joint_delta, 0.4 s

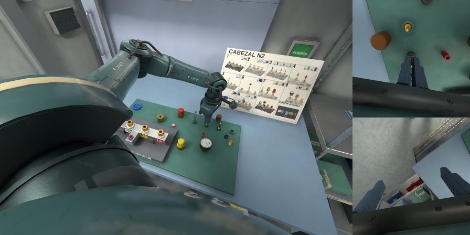R joints 116 56 -94 121 -68 98 -114, 358 -214 330, 0 0 -100, 0 100 0, 110. L joints 83 46 -109 77 -90 67 -50, 520 312 46, 0 1 -100, -99 -14 0, 5. Torso joints 494. Base. Head 47 46. Camera 84 59 564, 47 51 -72, 73 -68 0

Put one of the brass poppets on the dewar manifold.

R500500500500500500500500 L509505502508501509502495 B500500500
